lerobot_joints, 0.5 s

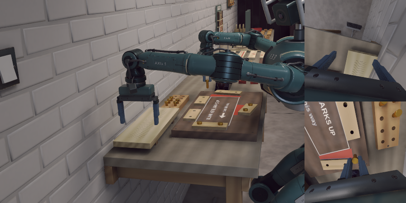R joints 104 60 -90 107 -80 99 -42, 431 -281 114, 1 1 -100, 100 -1 1, 19. L joints 115 49 -113 64 107 -93 -78, 546 407 126, 0 -1 -100, 100 0 0, 110. Torso joints 254. Base. Camera 114 1540 523, 31 -91 -27, -95 -30 -6
{"right_j1.pos": 104.0, "right_j2.pos": 60.1, "right_j3.pos": -90.3, "right_j4.pos": 107.0, "right_j5.pos": -79.8, "right_j6.pos": 98.8, "right_j7.pos": -41.6, "right_grip.pos": 17, "left_j1.pos": 114.6, "left_j2.pos": 49.3, "left_j3.pos": -113.4, "left_j4.pos": 64.1, "left_j5.pos": 106.7, "left_j6.pos": -93.2, "left_j7.pos": -78.0, "left_grip.pos": 100, "t1.pos": 254.3, "forward.pos": 0.0, "left.pos": 0.0, "turn_left.pos": 0.0}

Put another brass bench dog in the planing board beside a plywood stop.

{"right_j1.pos": 103.4, "right_j2.pos": 73.0, "right_j3.pos": -89.4, "right_j4.pos": 117.4, "right_j5.pos": -80.1, "right_j6.pos": 100.0, "right_j7.pos": -44.0, "right_grip.pos": 9, "left_j1.pos": 114.7, "left_j2.pos": 49.3, "left_j3.pos": -113.5, "left_j4.pos": 64.1, "left_j5.pos": 106.7, "left_j6.pos": -93.2, "left_j7.pos": -78.0, "left_grip.pos": 100, "t1.pos": 254.3, "forward.pos": 0.0, "left.pos": -0.1, "turn_left.pos": 0.0}
